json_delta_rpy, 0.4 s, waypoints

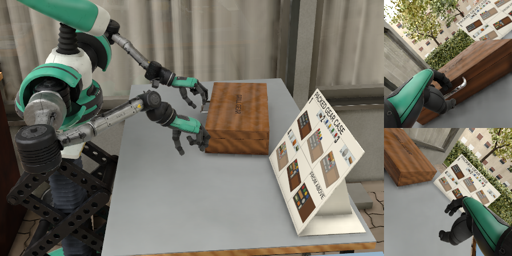R 450 -230 986, 11 3 -99, 95 30 11, 46, tips 15 16 124, 24 78 126, 7 77 125, -10 40 66, -21 39 59. L 466 251 919, 45 -5 -89, -89 9 -45, 28, tips 15 -25 125, 23 -68 125, 6 -69 125, -10 -41 66, -22 -39 59. Base. Camera 501 -1475 1702, -3 89 -46, 100 2 -3

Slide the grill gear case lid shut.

{"right": {"position": {"x": -4.6, "y": -3.3, "z": 2.4}, "grip": 0.58, "thumb": {"thumb_x": -0.1, "thumb_y": -6.2, "thumb_z": 0.0}, "index": {"index_x": 0.0, "index_y": 6.2, "index_z": 0.0}, "middle": {"middle_x": 0.0, "middle_y": 6.2, "middle_z": 0.0}, "ring": {"ring_x": -0.1, "ring_y": -0.1, "ring_z": 0.2}, "little": {"little_x": -0.5, "little_y": -0.1, "little_z": 0.4}}, "left": {"position": {"x": -17.5, "y": 18.0, "z": 36.5}, "rotation": {"roll": 0.9, "pitch": 5.2, "yaw": 0.1}, "grip": 0.36, "thumb": {"thumb_x": 0.0, "thumb_y": 5.3, "thumb_z": 0.0}, "index": {"index_x": 0.0, "index_y": -4.4, "index_z": 0.0}, "middle": {"middle_x": 0.0, "middle_y": -4.3, "middle_z": 0.0}, "ring": {"ring_x": 0.0, "ring_y": -0.1, "ring_z": 0.0}, "little": {"little_x": 0.3, "little_y": 0.0, "little_z": -0.7}}}
